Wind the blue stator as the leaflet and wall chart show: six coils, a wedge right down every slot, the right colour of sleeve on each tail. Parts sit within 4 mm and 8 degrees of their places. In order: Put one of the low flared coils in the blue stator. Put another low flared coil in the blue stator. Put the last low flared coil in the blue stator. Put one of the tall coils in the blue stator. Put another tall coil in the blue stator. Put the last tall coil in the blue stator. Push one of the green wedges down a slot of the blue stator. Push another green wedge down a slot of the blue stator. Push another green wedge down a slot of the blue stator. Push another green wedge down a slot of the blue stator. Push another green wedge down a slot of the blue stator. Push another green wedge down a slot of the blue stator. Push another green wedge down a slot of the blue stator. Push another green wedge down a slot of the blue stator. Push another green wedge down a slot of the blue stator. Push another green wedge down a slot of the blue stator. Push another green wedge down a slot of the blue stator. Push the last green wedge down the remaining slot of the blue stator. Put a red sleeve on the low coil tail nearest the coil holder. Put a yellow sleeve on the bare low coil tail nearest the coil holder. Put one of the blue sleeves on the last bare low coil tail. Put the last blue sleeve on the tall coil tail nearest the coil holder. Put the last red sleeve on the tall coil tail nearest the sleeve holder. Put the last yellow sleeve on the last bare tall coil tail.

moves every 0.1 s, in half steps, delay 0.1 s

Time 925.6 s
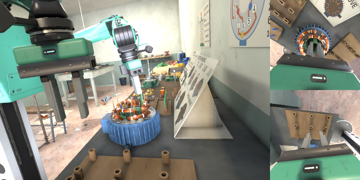C514 R468527317501600500400501496032e385471274 L500541400513599502527499404014e479461488

hold
hold
L499508504
L499516504500500498500
L499520504
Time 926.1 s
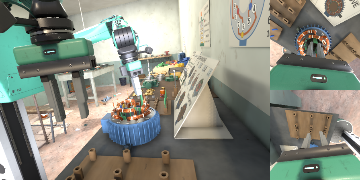C514 R468527317501600500400501496032e385471274 L500543400513599503527499404014e480463488

L498516502
L498508502
hold
hold
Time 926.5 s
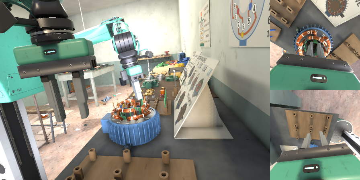C514 R468527317501600500400501496032e385471274 L500546400513599503527499404014e480464487

L500510502e500500490
L500522502e502510490
L498536502e504522491
L497544503
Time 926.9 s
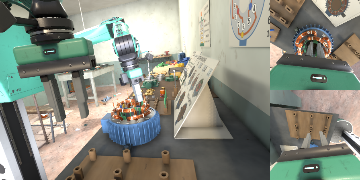C514 R468527317501600500400501496032e385470274 L500549400513599503527499404014e480464486

L497542503500500498500
L499530504
L499514504
hold
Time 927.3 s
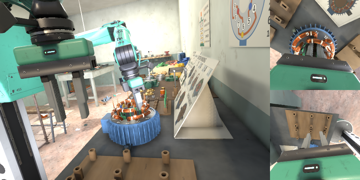C514 R468527317501600500400501496032e385470274 L500557400514599503527499404014e481469485

hold
L500498502500500500510
L500498502500500500507
hold
hold
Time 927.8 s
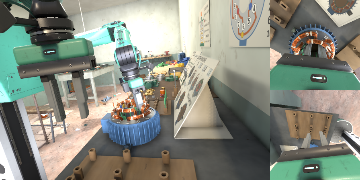C514 R468527317501600500400501496032e385470274 L500557400514599503527499404021e481470485

hold
L497494503
L495484503
L494452501
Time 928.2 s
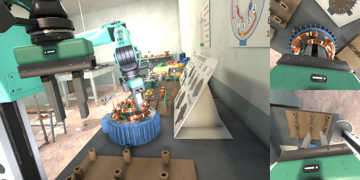C514 R468527317501600500400501496032e385470274 L500557400514599503527499404021e481469485

L492422500500502500500e493458505
L493402505500506500500e490446510
L499404516500510500500
L520444549500514500500
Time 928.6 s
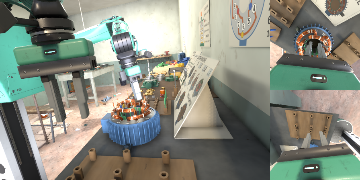C514 R468527317501600500400501496032e385471274 L499543400514599503525499403021e479461487

L541486583500516500500
L553514604500516500500e496514585
L553516606500516500500e492514584
L551514601500516500500e489516579
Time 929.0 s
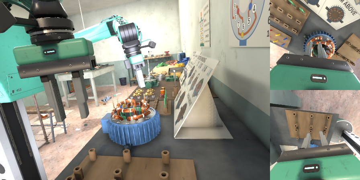C514 R468527317501600500400501496032e385471274 L506537414514599501514499401021e478459502

L550516601502516500500e488522573
L551516601502518500500e484522572
L553516604500518500500e483522568
L553516604500516500500e479522567
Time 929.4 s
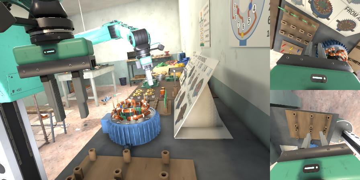C514 R468527317501600500400501496032e385471274 L517541435514599500502500400021e475463519

L551516603500516500500e479518559
L551516601500516498500
L552514599500516498500
L552518599500516500500
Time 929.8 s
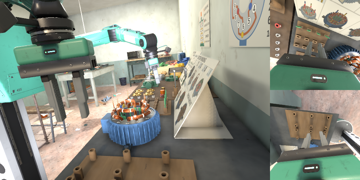C514 R468527317501600500400501496032e385471274 L529544457514599498489499401021e470467533

L545524592500516500500
L529544562500514498500e497524512
L513560525500512498500
L501558504
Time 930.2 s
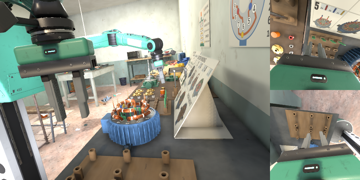C514 R468527318501600500400501496032e385471274 L538551475513599496478499402021e467472541

L498548500
L498530500
L498518502
L498508502
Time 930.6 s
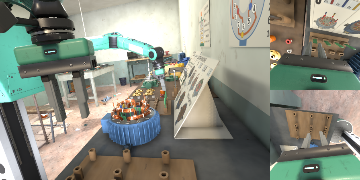C514 R468527317501600500400501496032e385471274 L539561475513599496475500403021e468477540

hold
L498500500
hold
hold
hold
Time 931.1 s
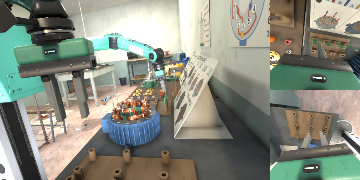C514 R468527317501600500400501496032e385471274 L539563475514599496475500403021e468478540

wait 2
L496498499
hold
L498498500
hold
L498498500
hold
L497498503
L497496505502500498500
